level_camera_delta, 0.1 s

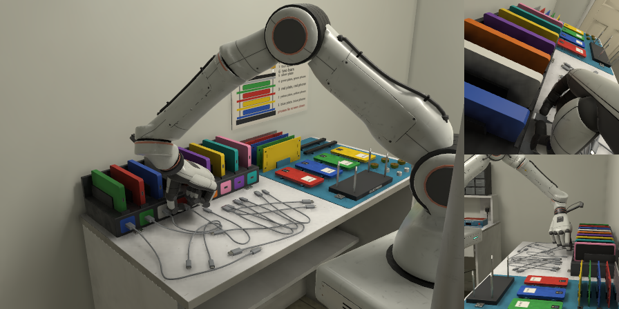R -137 553 1093, -17 97 16, 77 3 64, 2, tips 24 50 154, 26 82 156, 9 64 88, -14 61 79, -31 59 72. Base. Camera 572, -1 34 94, 100 2 0

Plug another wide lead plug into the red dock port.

R498501503500500500498t502507497i501493496m500500500r500500500l501500500 B500500500
